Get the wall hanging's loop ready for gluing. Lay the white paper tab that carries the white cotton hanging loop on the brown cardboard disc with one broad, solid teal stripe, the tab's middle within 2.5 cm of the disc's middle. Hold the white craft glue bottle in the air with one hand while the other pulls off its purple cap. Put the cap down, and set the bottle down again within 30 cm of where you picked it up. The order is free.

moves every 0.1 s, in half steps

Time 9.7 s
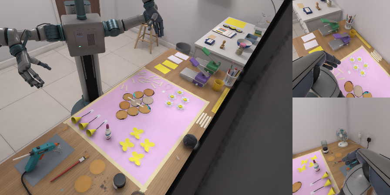C545 R392644417567574507510500400093t515490622i521603619m504605623r487605619l472601598e297642492 L525619504498570429428450452093t515510622i521397619m504395623r487394619l472398598e518629589

hold
Lm500501500
Li498500500m500515501r500508502l500502501
Li496500500m500539494r500536501l501519507
Li495500500m501557477r501558485l504543503
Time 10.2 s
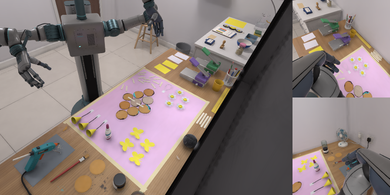C545 R392644417567574507510500400093t515490622i521603619m504605623r487605619l472601598e297642492 L525619504498570429428450452085t515510622i518397619m504424621r487419622l472411604e518629589

Lm502549466r503559464l509559481
Lm502527472r504536463l509546467
Lr502514474l506523474
Lm501503494l503506488
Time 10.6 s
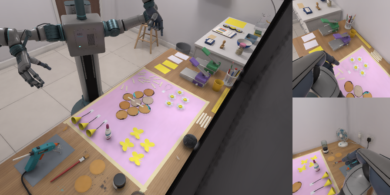C545 R392644417567574507510500400093t515490622i521603619m504605623r487605619l472601598e297642492 L525619504498570429428450452065t515510622i516397619m506463589r491468582l480466576e518629589

Lt500499500i500501500r501501495l502502494
L502504500500502500500t500488500i499511503r501501497
L504508498502506500500t500488500
L508518495504510498500t500489500
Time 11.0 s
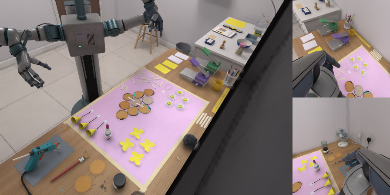C545 R392644417567574507510500400093t515490622i521603619m504605623r487605619l472601598e297642492 L525620503496571430426450454049t515499622i515406621m507464587r492469579l482468571e518630589

L513528493508514497500t500491495i500507499
L517538490510522497500t500489487i500511489
L521546490512526495500t500491487i501512484
L525552488512530495500t501490489i501509486
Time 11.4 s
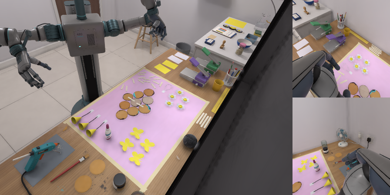C545 R392644417567574507510500400093t515490622i521603619m504605623r487605619l472601598e297642492 L529629502487577437418456464030t515486610i515420609m507464587r492469579l482468571e519634590

L525554486514532495500t502489493i502509493
L525556486514532495500t502488496i502510498
L527558485514532495500t500496499i500503499r500500499
L527556485514532495500t500491497i501509496m500501497r500501497l501500497
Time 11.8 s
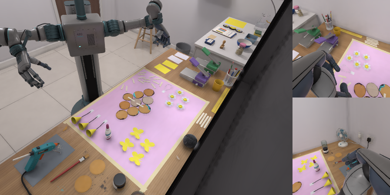C545 R392644417567574507510500400093t515490622i521603619m504605623r487605619l472601598e297642492 L534642499476583450409463481014t517475605i517428605m507464587r492469578l482468571e520639591

L525556486514534495500t500499499i500503500m499500500r499500499l501500500
L525556486511534493500t500499500l500500501
L525558486511532493500t500499499i500504499m500499500r500500499l501500500
L523558486514532495500t501490497i502512495m501502496r500501496l501501497
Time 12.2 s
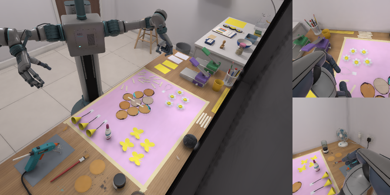C545 R392644417567574507510500400093t515490622i521603619m504605623r487605619l472601598e297642492 L539655496469589466405468502007t517471603i518434604m506464586r491469577l482468570e521642592

L523558484514532495500t500501500i500499500m500500501r500499500l501500501
L525556484513532493500r500499501l500499502
L525556484513532493500i499493503l500499502
L523558484514532495500
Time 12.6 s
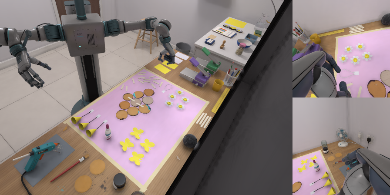C545 R392644417567574507510500400093t515490622i521603619m504605623r487605619l472601598e297642492 L544668493467593485407470522010t517473604i518432605m506464587r491468578l482468570e521642589

L523560484514532495500
L523558484512532495500
L523558486512532495500
L523558486511532493500
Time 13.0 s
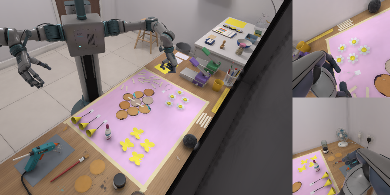C545 R392644417567574507510500400093t515490622i521603619m504605623r487605619l472601598e297642492 L549681491468595502414470542010t517473604i518432605m506464587r491468578l482468570e522642585

L521558486511530493500
L519558486512528495500
L515560488510524495500
L511554491506516495500
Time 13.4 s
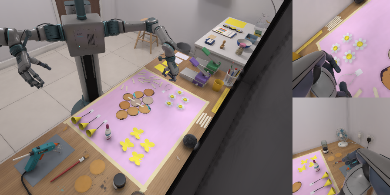C545 R392644417567574507510500400093t515490622i521603619m504605623r487605619l472601598e297642492 L553692489473595515422469555010t517473604i518432605m506464587r491468578l482468570e522641579

L507546493504512498500
L504534498
L502524500502502500500
L500514500
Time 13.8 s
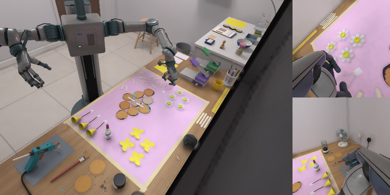C545 R392644417567574507510500400093t515490622i521603619m504605623r487605619l472601598e297642492 L554701488475595519425468558010t517473604i518432605m506464587r491468578l482468570e522642577

hold
hold
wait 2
L500508498
L498520498500498500500
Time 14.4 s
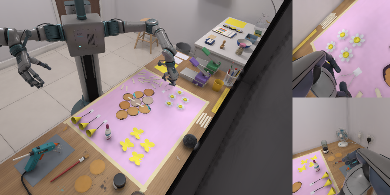C545 R392644417567574507510500400093t515490622i521603619m504605623r487605619l472601598e297642492 L554702488475595519425469558010t517473604i518432605m506464587r491468578l482468570e522642577

L496534498500494500500
L494544497500492500500
L494544497500494500500
L496538498498496500500
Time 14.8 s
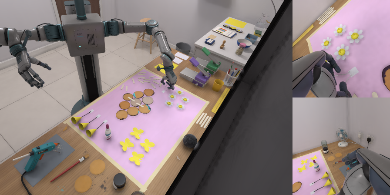C545 R392644417567574507510500400093t515490622i521603619m504605623r487605619l472601598e297642492 L553709487474595518423469555010t517473604i518432605m506464587r491468578l482468570e523644576

L498528498
L500522500500498500500e502512496
L500512500
L500508500
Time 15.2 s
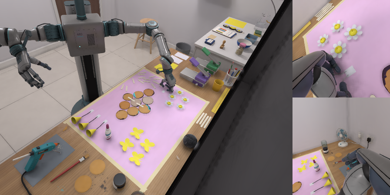C545 R392644417567574507510500400093t515490622i521603619m504605623r487605619l472601598e297642492 L553715487474595517422469554010t517473604i518432605m506464587r491468578l482468570e523646575

L500504500
hold
Li499499501
hold
Lt500495500i500504500
L500506502
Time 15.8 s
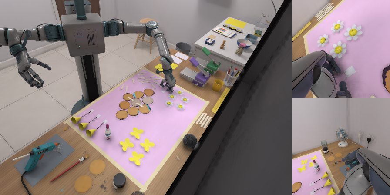C545 R392644417567574507510500400093t515490622i521603619m504605623r487605619l472601598e297642492 L553715487474595517422469554006t517471604i518435605m506464587r491468578l482468570e523646575

L500508502i500504500
L500508500t500498500i500504500
L500508500t500498500i500504500
L498508500t500498500i500504500
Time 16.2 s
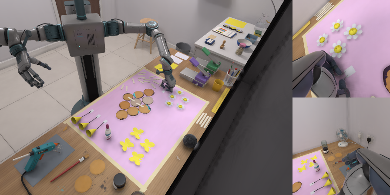C545 R392644417567574507510500400093t515490622i521603619m504605623r487605619l472601598e297642492 L553716487474595517422469554000t517467604i519441603m506464587r491468578l482468570e523646575

L498508500t500497500i500504500
L500508500t500496500i500503500
L500508500t500496500i500503500
Lt500496500i500503500
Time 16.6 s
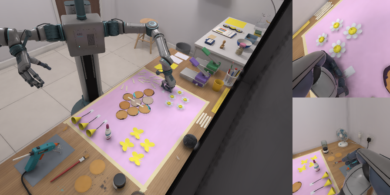C545 R392644417567574507510500400093t515490622i521603619m504605623r487605619l472601598e297642492 L553717487474595517422469554000t517463604i520447601m506464587r491468578l482468570e523646575

L498506502t500496500i500503500
Lt501496500i501503500
Lt501498499i500502499
Lt502490494i502509494m500501497r500501497l501500498
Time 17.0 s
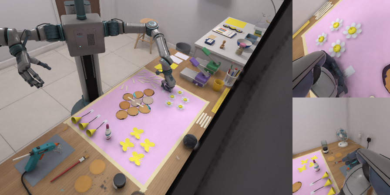C545 R392644417567574506510500400093t515490622i521603619m504605623r487605619l472601598e297642492 L552717487474595517422469554000t517461603i520449602m506464587r491468578l482468570e523646575

Lt503483488i503514488m500502496r500501496l502501496
Lt503481487i504515487m500502496r500501496
Lm500502496r500501496l502501496
L502502500t503481488m501502496r500501496l501501496
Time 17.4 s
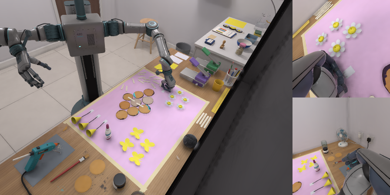C545 R392644417567574507510500400093t515490622i521603619m504605623r487605619l472601598e297642492 L552717487474595517422469554000t517460602i520451601m506467581r492470573l483469565e523646575

L502498500m501501496r500501496l501501496
L502492500m500501496r500501496l501500496
L500486500t503481487m500501496r500501496l501500497
L498476500m500501496r500501496l501500497
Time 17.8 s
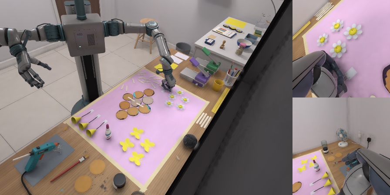C545 R392644417567574507510500400093t515490622i521603619m504605623r487605619l472601598e297642492 L553716487474595517422469554000t517459603i520450601m507468577r492471569l483470560e523646575

L496468500m500501496r500501496
L486464499m500500497r500500496l500499498
L472464499m500500497r500500496
L454466499
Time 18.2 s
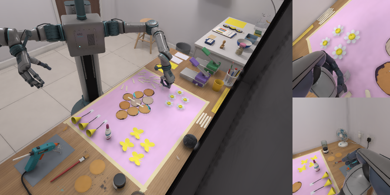C545 R392644417567574507510500400093t515490622i521603619m504605623r487605619l472601598e297642492 L548707487474595517422469554000t517459603i520450602m507468572r492471565l483469557e523644577

L438470500m500499498r500500497
L428474499m500499498
L426476499
L432480499
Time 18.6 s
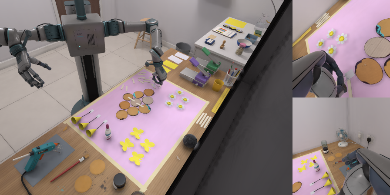C545 R392644417567574507510500400093t515490622i521603619m504605623r487605619l472601598e297642492 L533701487474595517422469554000t517459603i520450602m507467570r492471564l483469557e522643580

L440484500
L456488500
L472492499
hold
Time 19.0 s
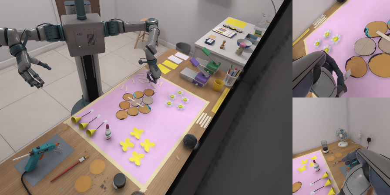C545 R392644417567574507510500400093t515490622i521603619m504605623r487605619l472601598e297642492 L524699487474595517422469554000t517459603i520450602m507467570r492471564l483469557e522642580

L498500500
L500500500
hold
hold
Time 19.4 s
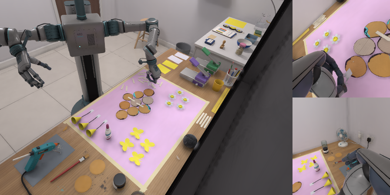C545 R392644417567574507510500400093t515490622i521603619m504605623r487605619l472601598e297642492 L524699487474595517422469554000t517459603i520450602m507467570r492471564l483469557e522642579

hold
hold
hold
hold
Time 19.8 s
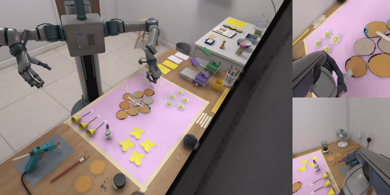C545 R392644417567574507510500400093t515490622i521603619m504605623r487605619l472601598e297642492 L524699486474595517422469554000t517459603i520450602m507467570r492471564l483469557e522642579

hold
hold
hold
hold
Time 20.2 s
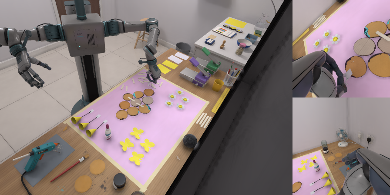C545 R392644417567574507510500400093t515490622i521603619m504605623r487605619l472601598e297642492 L524699486474595517422469554000t517459603i520450602m507467570r492471564l483469557e522642579

hold
L491506495
L483512488
L468522477
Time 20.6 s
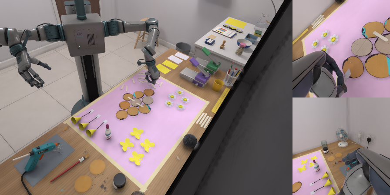C545 R392644417567574507510500400093t515490622i521603619m504605623r487605619l472601598e297642492 L522701485474595517422469554000t517459603i520450602m507467570r492471564l483469557e522642578

L459530470
L454530462e500500456
L456526460
L460520460
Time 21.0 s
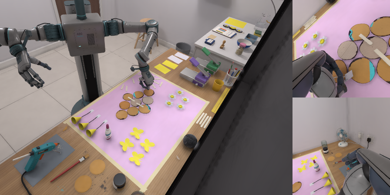C545 R392644417567574507510500400093t515490622i521603619m504605623r487605619l472601598e297641493 L512707476474595518422469554000t517459603i520450602m507467570r492471564l483469557e522641568

L468516461
L479514472
L490516485
L500520498
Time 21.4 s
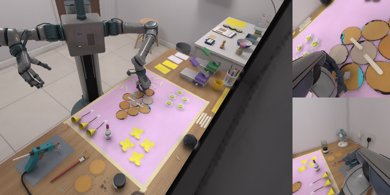C545 R392644417567574507510500400093t515490622i521603619m504605623r487605619l472601598e297641493 L508710471474595517422469554000t517459603i520450602m507467570r492471564l483469557e521640561

L505522508
L507520509
L507518509
L505514508
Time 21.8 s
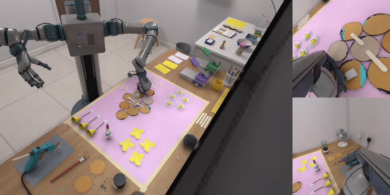C545 R392644417567574507510500400093t515490622i521603619m504605623r487605619l472601598e297641493 L509715473474595517422469554000t517459603i520450602m507467570r492471564l483469557e521642562

L503508506
L502504502
hold
hold
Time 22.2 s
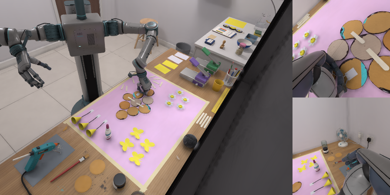C545 R392644417567574507510500400093t515490622i521603619m504605623r487605619l472601598e297641493 L510715474474595517422469554000t517459603i520450602m507467570r492471564l483469557e521642563

hold
R505500493500498502500 L500498500t503484489i503513488m500500501r499500500l500500502
R515500485 L500496500t502494495i501503496m500498505r499499505l501500506
R525502471499496506500 L500496500t501505501i499490502m500499511r499498512l500499511
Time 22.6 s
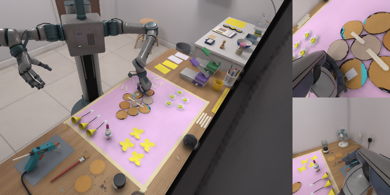C545 R394644414566575507511500401093t515490622i521603619m504605623r487605619l472601598e298640491 L510715474474595517422469554000t517459602i520449601m507466573r492471568l483469560e521642563

R534502460497494508500 L500496500t500509502i498486504m499499508l500500507
R547502447497490510500 L500496500t500508502i498488504m499499505r500498506
R554504438497488514500 L500496500t500507502m500499503r500499503l500499502
R560506432497490514500 Lt500503500m500499503l500499505
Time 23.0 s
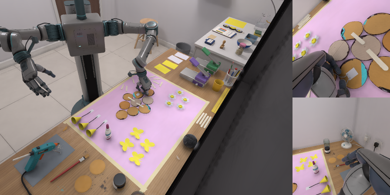C545 R404645402558581511519500402093t515490622i521603619m504605623r487605619l472601598e309633481 L510714474474595517422469554002t517468605i518436605m507465581r492469577l482469567e521642563

R560510434497490514500 L500496500m500499503
R551516443497490512500 L500492500m500499503l500499503
R542522454497492508500 L500488500m500499503
R527526465497496506500 L500480500m500499503
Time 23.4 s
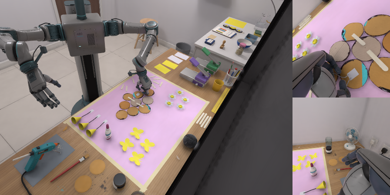C545 R414649391550586514526501403093t515490622i521603619m504605623r487605619l472602598e326629472 L510712474474595517422469554004t517469604i518436605m507464585r491469578l482468570e521641563

R518524476496498504500 L500468500
R509520489 L495458494498500500500
R504514498 L492452485494498501500t500506500i499494500
R500510500 L485454469486496503500t498517505i497483503
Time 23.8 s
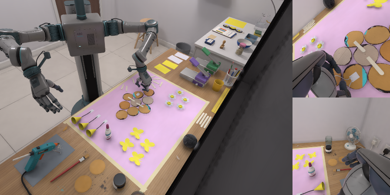C545 R416652389548586513526500404093t515490622i521603619m504605623r487605619l472602598e330630470 L509704472474595515421470554006t517470604i518434605m507464586r491469578l482468570e521639563

L478458456480494504500t498518513i497478514
L472470442475492507500t498519515i498484515
L467476431469490507500
L463480425467490507500i500496503
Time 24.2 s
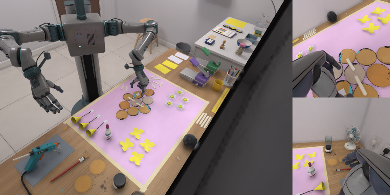C545 R416653389549586513526500404093t515490622i521603619m504605623r487605619l472602598e329630470 L502696457469595492419478554041t515494620i515412621m507464587r491469578l482468570e520638559

L462482423467490509500
L465482425465488509500e493518467
L465482425465488507500
L462482423465490507500
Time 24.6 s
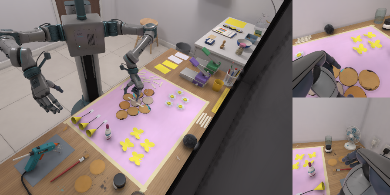C545 R416653389549586513526500404093t515490622i521603619m504605623r487605619l472602598e330631470 L494692439465588467416487552043t515495621i515410621m507464587r491469578l482468570e518641552

L462484423465490507500
L462484423465488509500
L465484425465488509500
L462484423465490507500
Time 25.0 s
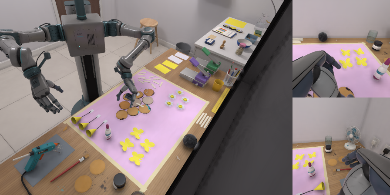C545 R416653389549586513526500403093t515490622i521603619m504605623r487605619l472602598e330631470 L486688422464574443412494548043t515495621i515410621m507464587r491469578l482468570e515644542

L463488425467490507500e473532446
L463496427471490507500
L467506431476492504500
L472512440484494504500
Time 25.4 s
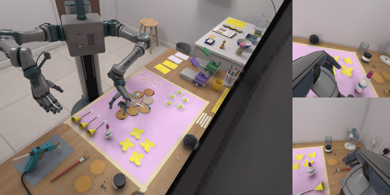C545 R416653389549586513526500403093t515490622i521603619m504605623r487605619l472602598e330631470 L478687405465560428410499543043t515495621i515410621m507464587r491469578l482468570e508649531

L477518454490496503500
L487516469494498501500
R500498500 L492514481
L497508490
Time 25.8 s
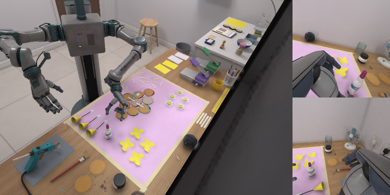C545 R416653389549586513526500404093t515490622i521603619m504605623r487605619l472602598e330631470 L476690399465557426409500542043t515495621i515410621m507464587r491469578l482468570e502653525

hold
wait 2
Lt500501500m500500501
Lt500504501i502496500m499495509r499499503l500500502
Lt500509501i504491499m498475528r498493523l499498512
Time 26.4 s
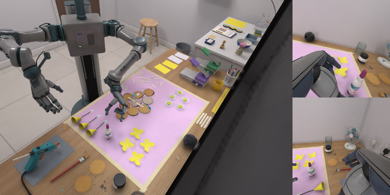C545 R416653389549586513526500404093t515490622i521603619m504605623r487605619l472602598e330630470 L476690399465557426409500542049t515497621i516407621m506461593r491468581l482468572e502653524

Lt500512501i505489498m498456533r496464541l494476531
Lt500511500i504491498m499446523r497439536l490447530
Lm500461509r498442517l491438514
Lm500478501r500465501l495456498
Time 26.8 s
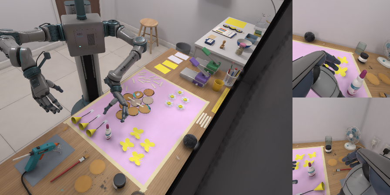C545 R416653389549586513526500404093t515490622i521603619m504605623r487605619l472602598e330630470 L476690399465557426409500542092t515509622i521397619m504407623r487412623l472419605e502653524

Lm500488500r500485497l500482495
Lr500491498l500493496
hold
Ri501500500r500493502l500499501 Ll500498499
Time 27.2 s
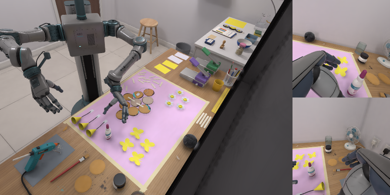C545 R416653389549586513526500404093t515490622i521603619m504605623r487605619l472602598e330630470 L476690399465557426409500542093t515510622i521396619m504396623r487395620l471399599e502653524

Ri502500500m501500500r500469502l501484506
Rm502500500r502440484l505455503
Rm502500500r503439461l508440484
Ri501500500r501461458l507454470
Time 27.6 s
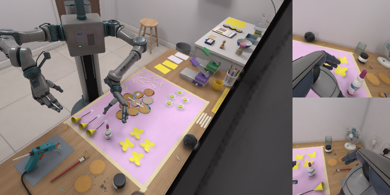C545 R416653389549586513526500404093t515490622i523603619m506605623r489538595l478546595e330630470 L476690399465557426409500542093t515510622i521396619m504395623r487394620l472398598e502653524

Rr501488478l505477474
Rr501498492l503493485
Rr501499497l503497493
Rt500512500i500490503m500488500r501499496l502499495 L500504496t500487500i500511503m500511499r500512500l500508504
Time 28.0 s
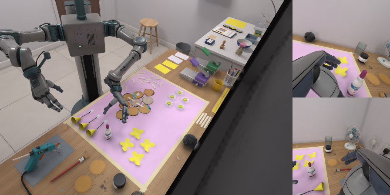C545 R416653389549586513526500404093t515490622i524603619m506605623r491532580l481533574e330630470 L476690399465557426409500542093t515510622i521396619m504395623r487394620l472398598e502653524

L497508488
Rt500511500i500492502m500489500 L494518477t500488500i500510503m500511500r500509499l501508504
Rt500511500i500489502m500489500 L490528463t500488500i500508501m500513500r500509499l501506503
Rt500511500i500490501m500488500 L488532457t500489500i500511501m500512500r500511500l500507503
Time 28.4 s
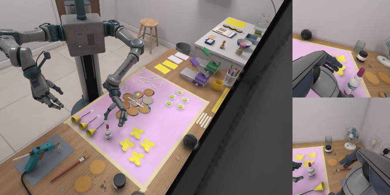C545 R416653389549586513526500403066t515507622i524588623m506588623r492531578l481532571e330630470 L474695393465557426409500542065t515492622i521411623m504413623r487410620l472409604e498655520

Rt500509500i500485501m500488500 L486532457t500492500m500506500r500511500l500510503
Rt500506500i500490500m500490500 L488526463t500495500i500507500m500505500r500504500l500504501
Rt500505500i500493500m500495500 L489522471t500499500i500505500m500502500r500503500l500504501
Rt500505500i500501500m500497500 L492516477t500503500i500502500m500502500l500501500
